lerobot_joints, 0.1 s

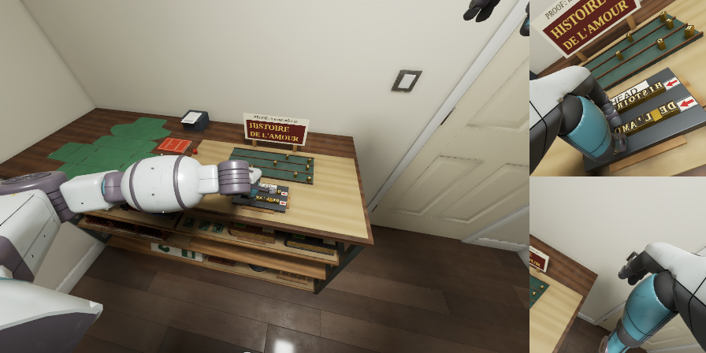R joints 113 56 -55 108 -102 105 -134, 630 -289 583, 0 0 -100, 100 0 0, 119, tips 21 -14 152, 30 130 154, 6 130 155. L joints 68 53 -75 129 27 -83 79, 567 144 51, 0 -1 -100, -100 -7 0, 3, tips 22 -42 152, 24 -74 154, 9 -56 79. Torso joints 531. Base. Head 12 47. Camera 153 16 626, 66 14 -74, 20 -98 0
{"right_j1.pos": 113.5, "right_j2.pos": 56.2, "right_j3.pos": -54.7, "right_j4.pos": 108.3, "right_j5.pos": -101.7, "right_j6.pos": 104.7, "right_j7.pos": -134.4, "right_grip.pos": 100, "right_thumb_x.pos": 21.3, "right_thumb_y.pos": -13.6, "right_thumb_z.pos": 151.9, "right_index_x.pos": 30.0, "right_index_y.pos": 129.6, "right_index_z.pos": 153.6, "right_middle_x.pos": 5.7, "right_middle_y.pos": 130.3, "right_middle_z.pos": 154.5, "left_j1.pos": 67.8, "left_j2.pos": 52.8, "left_j3.pos": -75.2, "left_j4.pos": 129.3, "left_j5.pos": 27.0, "left_j6.pos": -83.4, "left_j7.pos": 79.2, "left_grip.pos": 2, "left_thumb_x.pos": 21.6, "left_thumb_y.pos": -42.2, "left_thumb_z.pos": 152.3, "left_index_x.pos": 23.9, "left_index_y.pos": -74.4, "left_index_z.pos": 154.2, "left_middle_x.pos": 9.1, "left_middle_y.pos": -56.0, "left_middle_z.pos": 78.7, "t1.pos": 530.6, "forward.pos": 0.0, "left.pos": 0.0, "turn_left.pos": 0.0, "pan.pos": 11.7, "tilt.pos": 47.3}

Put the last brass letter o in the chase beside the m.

{"right_j1.pos": 113.5, "right_j2.pos": 56.2, "right_j3.pos": -54.7, "right_j4.pos": 108.3, "right_j5.pos": -101.7, "right_j6.pos": 104.7, "right_j7.pos": -134.4, "right_grip.pos": 100, "right_thumb_x.pos": 21.2, "right_thumb_y.pos": -13.5, "right_thumb_z.pos": 151.9, "right_index_x.pos": 30.0, "right_index_y.pos": 129.5, "right_index_z.pos": 153.6, "right_middle_x.pos": 5.7, "right_middle_y.pos": 130.2, "right_middle_z.pos": 154.5, "left_j1.pos": 67.8, "left_j2.pos": 52.8, "left_j3.pos": -75.2, "left_j4.pos": 129.3, "left_j5.pos": 27.0, "left_j6.pos": -83.4, "left_j7.pos": 79.2, "left_grip.pos": 0, "left_thumb_x.pos": 22.6, "left_thumb_y.pos": -48.2, "left_thumb_z.pos": 151.3, "left_index_x.pos": 24.9, "left_index_y.pos": -68.4, "left_index_z.pos": 153.2, "left_middle_x.pos": 9.1, "left_middle_y.pos": -56.1, "left_middle_z.pos": 78.7, "t1.pos": 530.7, "forward.pos": 0.1, "left.pos": 0.0, "turn_left.pos": 0.0, "pan.pos": 11.6, "tilt.pos": 47.3}
